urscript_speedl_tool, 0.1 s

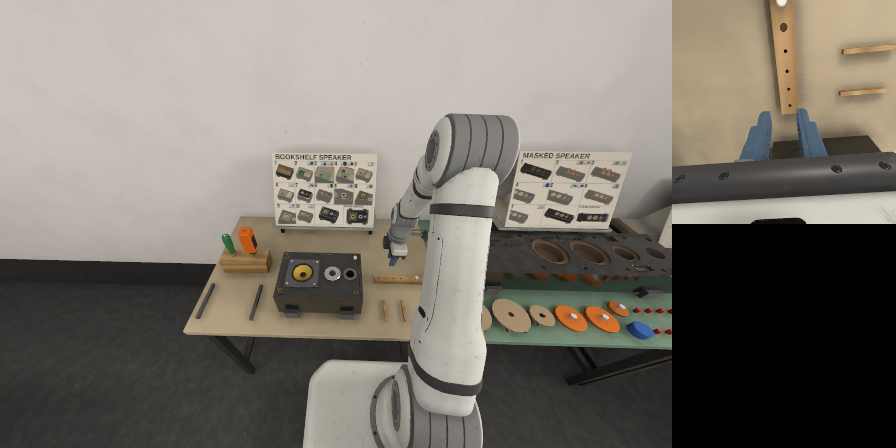R 208 680 507, -1 100 1, -3 1 -100, 26. Base. Head 2 44. Camera 816, 0 70 72, 100 0 0

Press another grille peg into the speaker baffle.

speedl(in_tool([0.208, 0.013, 0.092, 0.00, 0.00, 0.00]), a=5)
rq_move(195)
set_base([0.000, 0.000, 0.00])
set_head([0.00, 0.00])
